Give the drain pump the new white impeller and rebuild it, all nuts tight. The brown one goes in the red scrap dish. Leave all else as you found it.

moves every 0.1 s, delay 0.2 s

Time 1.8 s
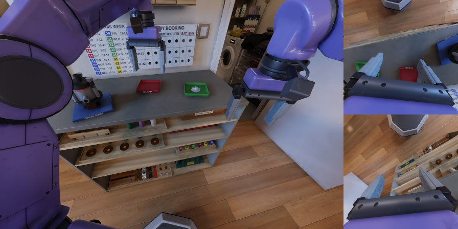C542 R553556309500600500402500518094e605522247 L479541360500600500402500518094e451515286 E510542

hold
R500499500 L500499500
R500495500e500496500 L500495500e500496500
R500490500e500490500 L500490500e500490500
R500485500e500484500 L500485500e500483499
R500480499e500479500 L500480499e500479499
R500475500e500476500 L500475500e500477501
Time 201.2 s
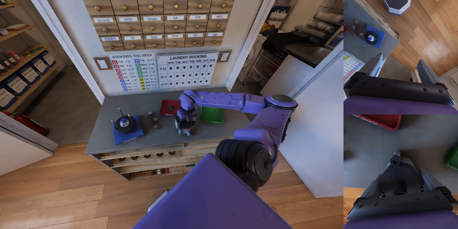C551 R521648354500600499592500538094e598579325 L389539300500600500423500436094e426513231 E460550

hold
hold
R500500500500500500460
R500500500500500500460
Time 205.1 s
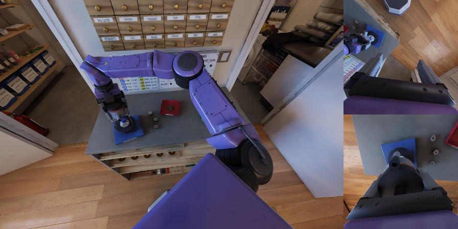C551 R431609352500600500592500538084e513547337 L389539300500600500423500436094e427513231 E460550

R501508500
hold
hold
hold
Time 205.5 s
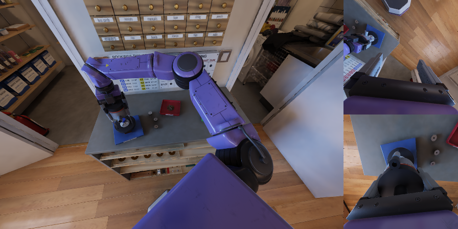C551 R431611352500600500592500538085e513548337 L389539300500600500423500436094e427513231 E460550

R500499499
hold
R500500499
R500508500
R500517500
R501527500
R501531500
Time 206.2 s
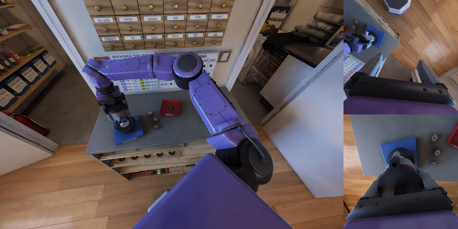C551 R431612352500600500592500538085e513549337 L389539300500600500423500436094e427513231 E460550

R501529499
R500522499
R500512499
R500505499
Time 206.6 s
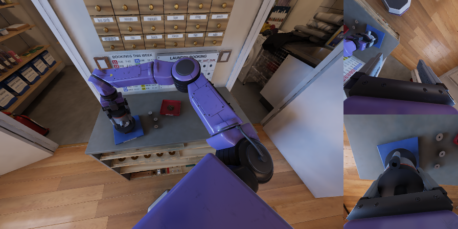C551 R431622352500600499592500538084e513554339 L389539300500600500423500436094e427513231 E460550

hold
hold
hold
hold
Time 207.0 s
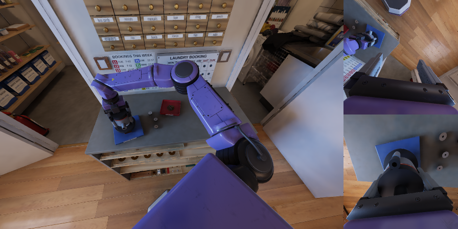C551 R431626352500600500592500538084e512555339 L389539300500600500423500436094e427513231 E460550

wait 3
R500506499
R500515500
R501521500
R501520500500501500500
R500512500
hold
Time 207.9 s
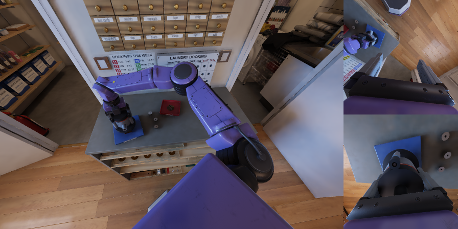C551 R431630352500600500592500538084e512557340 L389539300500600500423500436094e427513231 E460550

hold
hold
hold
R501500499500500500510
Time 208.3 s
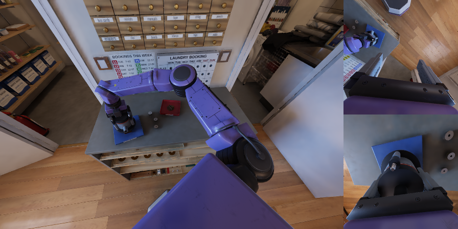C551 R431634352500600500593500537085e511559340 L389539300500600500423500436094e426513231 E460550

hold
hold
R500500500
R500499501
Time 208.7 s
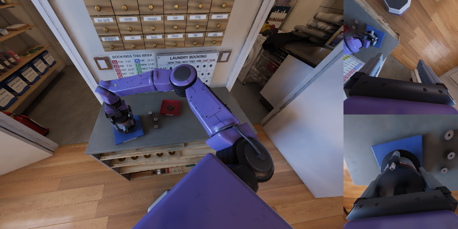C551 R431634352500600500593500537094e512559340 L389539300500600500423500436094e426513231 E460550

R499492502
R499482502
R499468502
R500457501
R500447500
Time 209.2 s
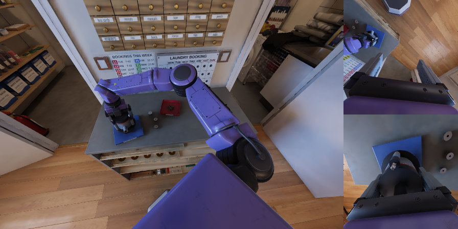C551 R431631352500600500593500538094e512558340 L389539300500600500423500436094e427513231 E460550

R503443501500499500460
R518451506500495500460
R536463514500490500465
R552482520500487499500
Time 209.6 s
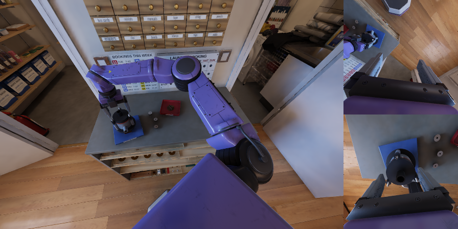C551 R430615352500600500593500538073e513550338 L389539300500600500423500436094e426513231 E460550

R560496524500486499500
R562512524500486499500
R559523523500485500500
R553536520500485500500
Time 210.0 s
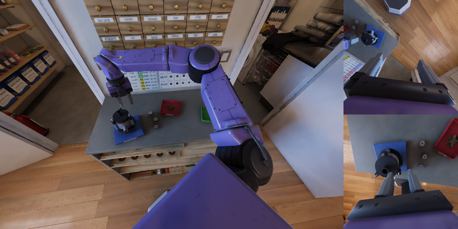C551 R445605358500600500587500549038e527544341 L389539300500600500423500436094e426513231 E460550

R546545517499485499500
R537554514500486499500
R529559511500486499500
R520560507500486500500
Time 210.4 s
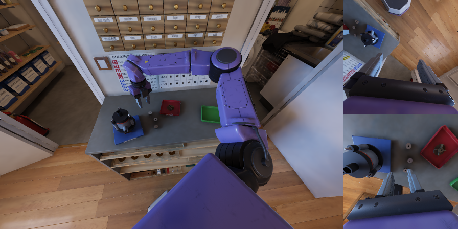C551 R464616366499600500577500564038e545548345 L389539300500600500423500436094e426513231 E460550

R513557504500486500500
R507549502500486500500
R504538501500487500500
R501523501500490500500
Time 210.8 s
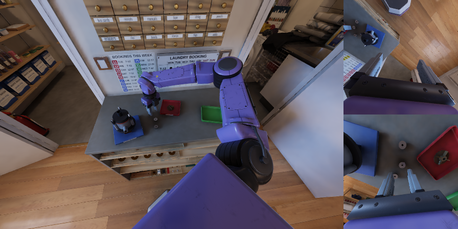C551 R473636368500600500564500576038e550557347 L389539300500600500423500436094e426513231 E460550

hold
R500502500
hold
hold
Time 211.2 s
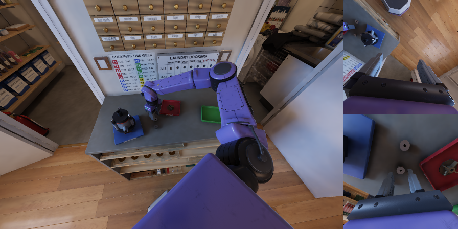C551 R474647369500600500554500584038e549561348 L389539300500600500423500436094e426513231 E460550

R500508500
R499516499
R500522499
R499520500
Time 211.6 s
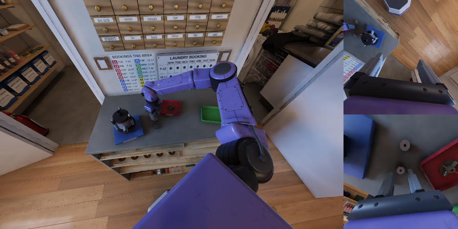C551 R474647369500600500554500584038e549561348 L389539300500600500423500436094e426513231 E460550

R500516500
R500511500
hold
R500502500500500500462
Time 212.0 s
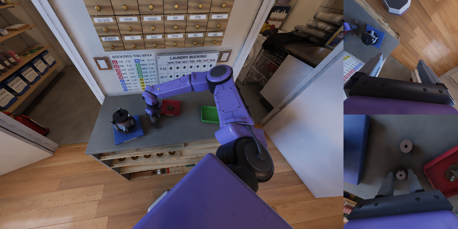C551 R473654369500600500554500584038e547564348 L389539300500600500423500436094e426513231 E460550

hold
hold
hold
R500499500
